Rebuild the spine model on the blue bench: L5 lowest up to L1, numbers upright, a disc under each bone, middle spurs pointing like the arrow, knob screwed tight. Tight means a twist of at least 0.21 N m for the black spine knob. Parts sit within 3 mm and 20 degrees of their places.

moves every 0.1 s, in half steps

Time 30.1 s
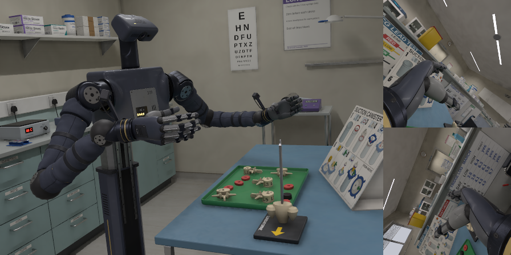C510 R492538503590483541543509410096t515488623i521606624m504606625r487607622l472604602e382590540 L585554635482482403407534511096t515512623i521394624m504394625r487393622l472396602e512578735

hold
Lm500502500
Li498500500m500519499r500511501l500502501
Li496500500m500544485r500542494l502524507
Li495500500m502555462r502563467l506554496
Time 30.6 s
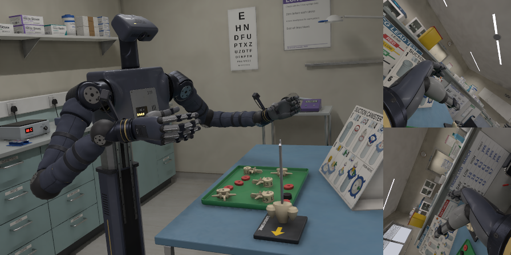C510 R492538503590483541543509410096t515488623i521606624m504606625r487607622l472604602e382590540 L585554635482482403407534511092t515512623i519394624m504416623r487409622l472402605e512578735

Lm502541456r503551448l507561468
Li498500500m502518469l505539455
Ll501511465
Lm500501494l500499484
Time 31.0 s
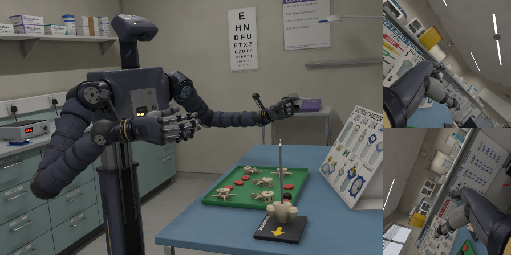C510 R492538503590483541543509410096t515488623i521606624m504606625r487607622l472604602e382590540 L585554635482482403407534511072t515512623i516395624m506457579r490460571l478461564e512578735

Lm500500495r500500495l500499494
Ll501500497
L503502497500500504500
L507504490500498509500
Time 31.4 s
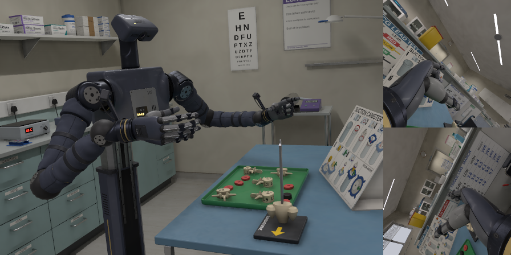C510 R492538503590483541543509410096t515488623i521606624m504606625r487607622l472604602e382590540 L586554635482482403406532511072t515512623i516395624m506456574r490460567l479461560e512577735

L513508482501498513500
L517512477500498520500
L521516472501496527500
L522522466503494532500
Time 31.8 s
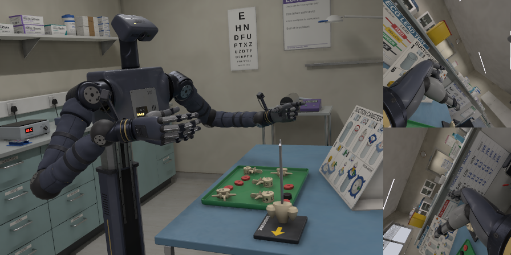C510 R493538503590483541543509410096t515488623i521606624m504606625r487607622l472604602e382590540 L590557629488480403402516509072t515512623i515395624m506456574r490460566l479461560e515577734

L524530461505494537500
L523538458507494543500
L522548457510492546500
L517558457513490550500
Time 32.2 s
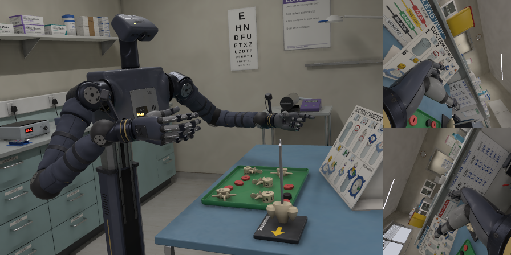C510 R492538503590483541543509410096t515488623i521606624m504606625r487607622l472604602e382590540 L594565621497483402401488505072t515512623i515394624m506456574r490460566l479461560e522576731

L511568457518490552500
L505578456523488550500
L497586457527486547500e536500470
L490588454528488539500e536508459
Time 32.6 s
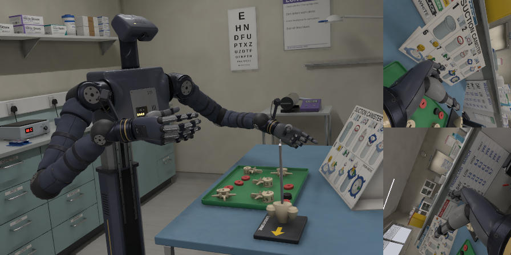C510 R492538503590483541543509410096t515488623i521606624m504606625r487607622l472604602e382590540 L596582611509499400412453492072t515512623i515394624m506456574r490460566l479461560e529576725

L482586448532490532500e536516448
L473582444536492527500e536520439
L467572446539494524500e539514434
L462562452542494519500e539508432
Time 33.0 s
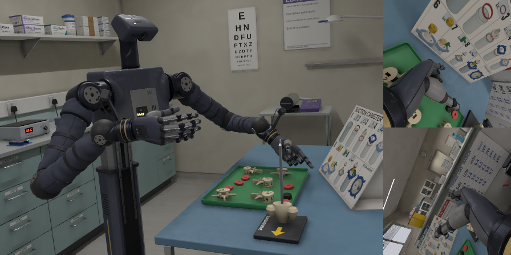C510 R493538503590483541543509410096t515488623i521606624m504606625r487607622l472604602e382590540 L590602599513530406426440470072t515512623i515394624m506456574r490460566l479461560e536580713

L458552457542496514500e539502432
L458540466543496511500e542496431
L463530475543496506500e539490432
L470520484544498500500e539482434
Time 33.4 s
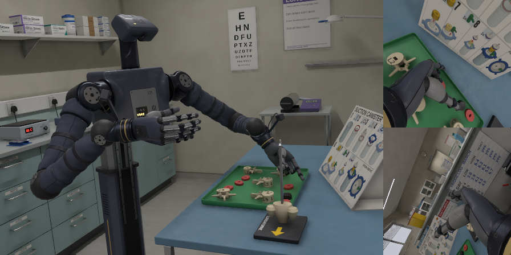C510 R493538503590483541543509410096t515488623i521606624m504606625r487607622l472604602e382590540 L581611593513559420430448450072t515512623i516394624m506456574r490460566l479461560e545579699

L473510492543498497500e535478437
L478502501542496495500e532476440
L485490504539494491500e530472443
L491484509536494488500e528470449
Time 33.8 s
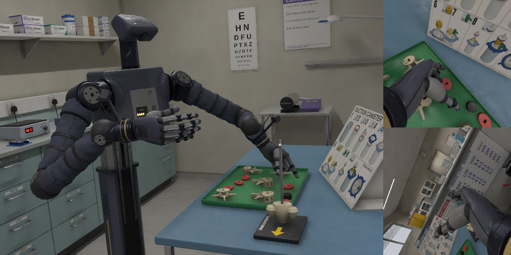C510 R492538503590483541543509410096t515488623i521606624m504606625r487607622l472604602e382590540 L577612594520579442430470435072t515512623i515395624m506456574r490460566l479461560e552574686

L495480511533494486500e523470453
L498476514530492487500e520472461
L501476513525492487500e516474465
L501478512520494489500e512478473
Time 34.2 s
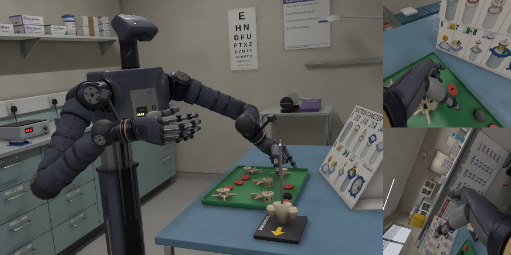C510 R492538503590483541543509410096t515488623i521606624m504606625r487607622l472604602e382590540 L578607598531586460431491428072t515512623i515395624m506456574r490460566l479461560e556568678

L502480510516496490500e509482480
L500486509512496492500e507486485
L500490504
L499496502503500499500
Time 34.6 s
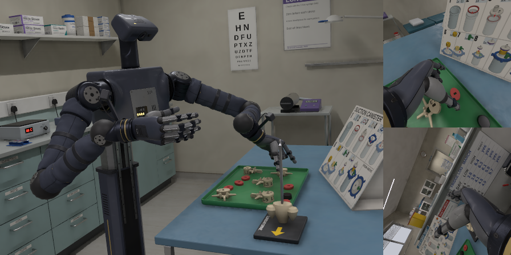C510 R492538503590483541543509410096t515488623i521606624m504606625r487607622l472604602e382590540 L578604599536587467433499426072t515512623i515395624m506456574r490460566l479461560e557565674

hold
L500500500
hold
Lt500498500i500501500
L500506500t500490501i500509501
L500514500t500487501i500512501
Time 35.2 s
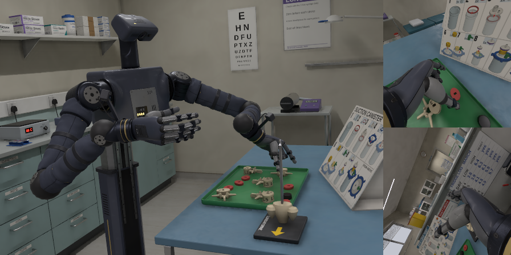C510 R492538503590483541543509410096t515488623i521606624m504606625r487607622l472604602e382590540 L578605599536587467433500426067t515509624i516398624m506456574r490460566l479461560e557565674

L499524502t500487499i500516496
L499528502501498498500t500488493i500514489
L500526500t500489488i500507493
L500522500t500496494i500504492
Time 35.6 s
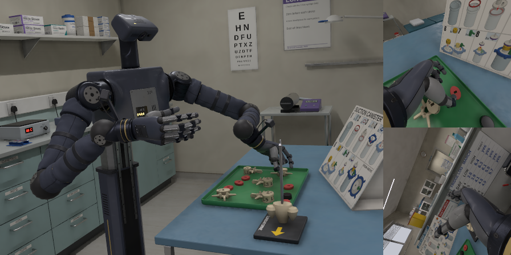C510 R492538503590483541543509410096t515488623i521606624m504606625r487607622l472604602e382590540 L578610600536587468433501426039t515491618i516417616m506456574r490460566l479461560e556567674

L498514499t500497494
L500506500t500496498i500504498r500499499l500500499
Lt500499498i500500499r500499500
L500500500t500498500i500502500
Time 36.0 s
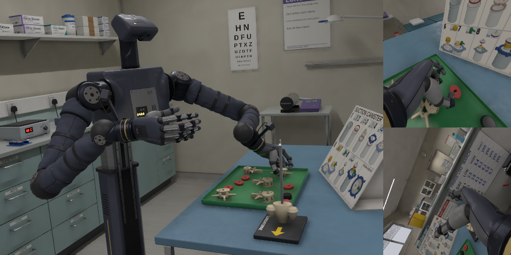C510 R492538503590483541543509410096t515488623i521606624m504606625r487607622l472604602e382590540 L578612599537587468433501426034t515487613i516420613m506456574r490460566l479461559e556568674

Lt500495500i500505499m500500497r500500498l500499498
L500504496t500501499i500499499m500500499r500500499l500500499
L502510490500498500500t500502498m500500501r499500500l500500501
L504522482499494502500t500503498r500500501
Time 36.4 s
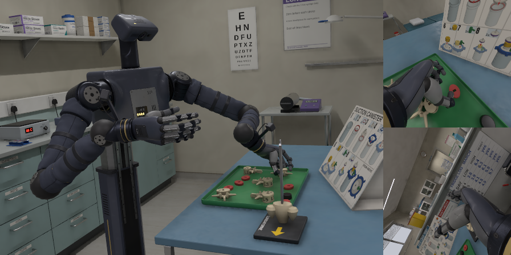C510 R492538503590483541543509410096t515488623i521606624m504606625r487607622l472604602e382590540 L578613598537587468434501425034t515487612i516420612m506456573r490460565l479461558e555569673

L505534474499492502500r500500501e492512468
L504540476e492512470
L502542486500496500500e491514481
L500538496
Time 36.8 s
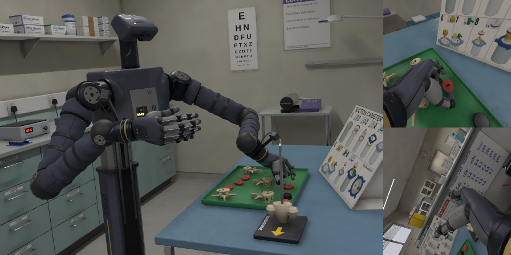C510 R492538503590483541543509410096t515488623i521606624m504606625r487607622l472604602e382590540 L579621594537588469437500422035t515488611i516419612m506456574r490460566l479461560e553572667

L500530500t500499498i500502497
L500520500t501490496i501510496
L500510500t501488496i501512497
L500506500t501488497i501510498
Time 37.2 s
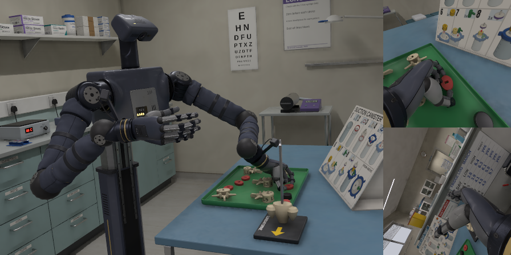C510 R492538503590483541543509410096t515488623i521606624m504606625r487607622l472604602e382590540 L579626594537588469437500422026t517482608i516425609m506456574r490460566l479461560e552574666

L500506500t499500500i500502499
Lt500498500i501505498m500500498r500500498l500500498
Lt499495499i501508497m500500497r500500497l501500497
L500504500t499494499m500500497
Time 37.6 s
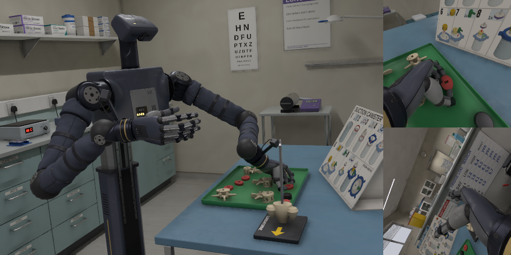C510 R492538503590483541543509410096t515488623i521606624m504606625r487607622l472604602e382590540 L579626594538587469437500422026t517482607i516426608m506456573r490460564l479461558e552574666

Lt499492498i501510497m500500497r500500497l501499497
Lm500500497r500500497
Lm500500497l500500498
Lm500500497r500500497l500500498
L500498500
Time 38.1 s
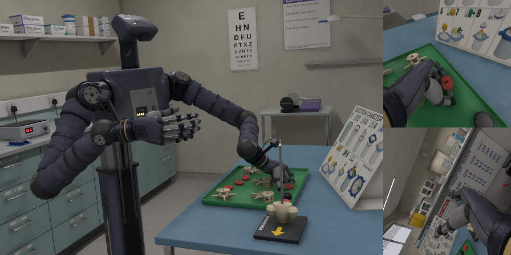C510 R492538503590483541543509410096t515488623i521606624m504606625r487607622l472604602e382590540 L579626594537587469437499422026t517482607i516426607m506456568r490460560l479460554e552574666

L500490500m500500497r500499497l500499498
L500472500t500493498m500500497l500499498
L500454500499500497500t500495499i501506499r500499498
L500444500497502497500t500497499i501505499m500499498r499499499l500499499
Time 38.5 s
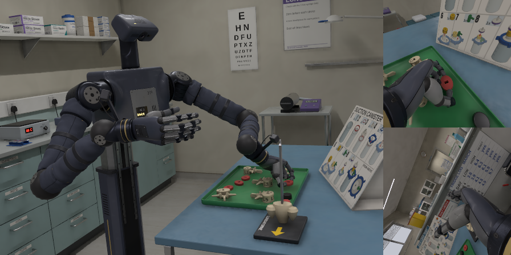C510 R493538503590483541543509410096t515488623i521606624m504606625r487607622l472604602e382590540 L579621594538587469437500422026t517482607i516426608m506456565r490459558l479459552e553572667

L497438497494506493500m500499499r499498499e514474508
L496428485493516492500r499499500e517468510
L494420473491530491500m500500501l500500501e519464515
L491414461491542491500e520460520
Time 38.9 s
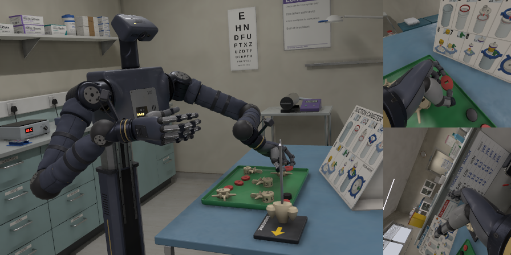C510 R492538503590483541543509410096t515488623i521606624m504606625r487607622l472604602e382590540 L579608591539584462431499428026t516482607i517426608m506455564r490458557l478458552e557566669

L491408452491552491500e520456524
L490404445490556493500e519454526
L490404445491558496500t500496499e517452525
L490404445493558497500t500495499i501507498l501500500e514452522
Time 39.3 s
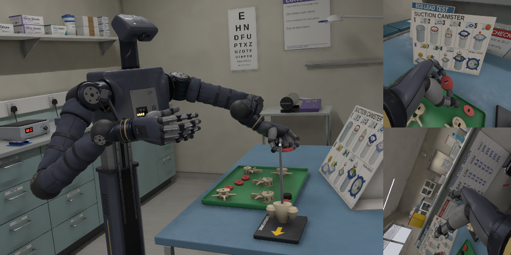C510 R492538503590483541543509410096t515488623i521606624m504606625r487607622l472604602e382590540 L576585578522579442407500464026t516482607i517426608m506455565r489458557l478458552e561556674

L492404444496558498500m500500499r500499499l501500499e512454517
L490408439497556501500t500493498i501508497e510456498
L490416434499552502500i501509497l500500499e508460482
L485438425502546501500t500492498m500500499e505472460
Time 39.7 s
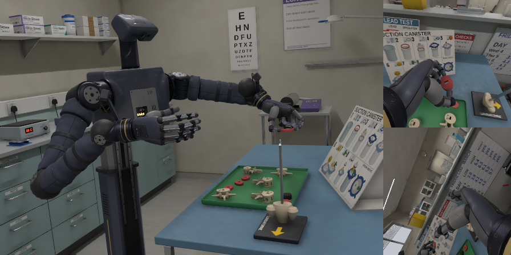C510 R492538503590483541543509410096t515488623i521606624m504606625r487607622l472604602e382590540 L573568567500578437400500500026t516482607i517426608m506455564r490457557l478458552e563547674

L483460416504538500500r500500499e501478439
L479480405507532499500e496482421
L478490398511528496500
L476496397512526497500
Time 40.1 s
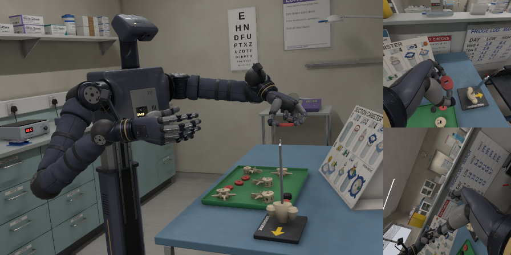C510 R493538503590483541543509410096t515488623i521606624m504606625r487607622l472604602e382590540 L568560546483581444404500530026t516482607i516427608m506455563r490457556l478458551e562542658

L476496397512524497500
L478498402511522494500
L479498410510522493500
L483498431506516496500
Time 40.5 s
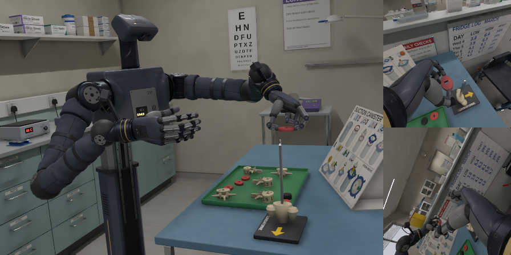C510 R492538503590483541543509410096t515488623i521606624m504606625r487607622l472604602e382590540 L563559525476586455411500546026t516482607i516427608m506455563r490457556l478458551e555538637

L487500455503510497500
L495500478
L499500493500502500500t500495499i501506499
Lt500497499i500505499
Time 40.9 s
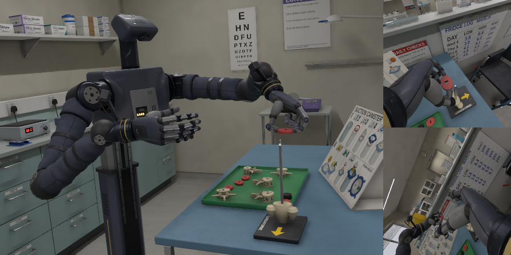C510 R492538503590483541543509410096t515488623i521606624m504606625r487607622l472604602e382590540 L561559519475587458414500551026t516482607i516426608m506455563r490457556l478458551e552537631

Lm500500501r500500501l501500501
hold
L495502496500496500500m500500502e499492497
L487504490500494500500
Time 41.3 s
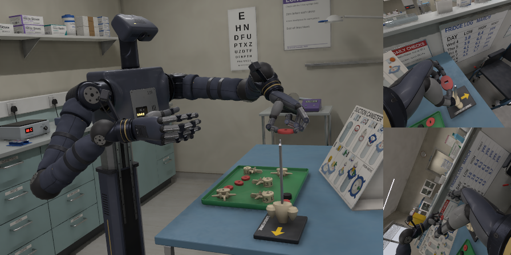C510 R493538503590483541543509410096t515488623i521606624m504606625r487607622l472604602e382590540 L560560519475587458413500550026t517482607i516426608m506455564r490457557l479458552e552537631

L479506484501494498500
L477512483501492498500
L482512487
L491510496
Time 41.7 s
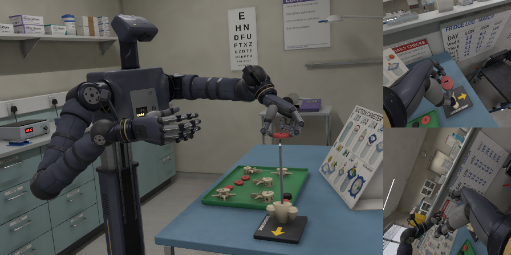C510 R492538503590483541543509410096t515488623i521606624m504606625r487607622l472604602e382590540 L556562515478588457411500546026t517482607i516426608m506455565r490457557l479458552e550537627

L498506499
hold
hold
L499500502
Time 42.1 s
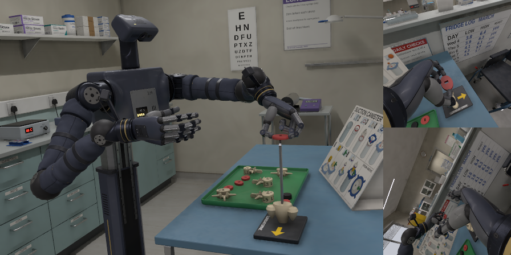C510 R492538503590483541543509410096t515488623i521606624m504606625r487607622l472604602e382590540 L556562515478588457411500546026t517482607i516426608m506455565r490457557l479458552e549537627

hold
hold
L500502500
L500504500
L499506502
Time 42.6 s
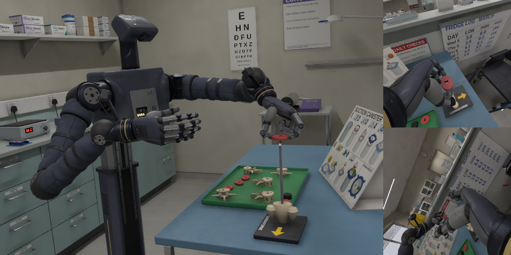C510 R492538503590483541543509410096t515488623i521606624m504606625r487607622l472604602e382590540 L556563515478588457411500546026t517482607i516426608m506455565r490457557l479458552e550538627

L499508502
L500508500
L500508500
hold
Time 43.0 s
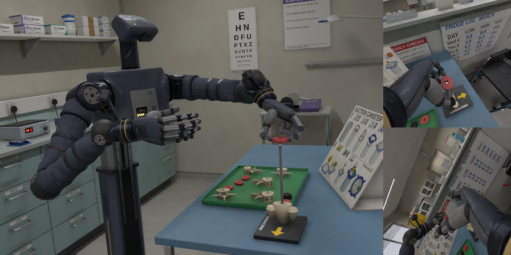C510 R492538503590483541543509410096t515488623i521606624m504606625r487607622l472604602e382590540 L556564516478588457411500546026t517482607i516426608m506455565r490457557l479458552e550539627

hold
hold
L502506501
L502514501
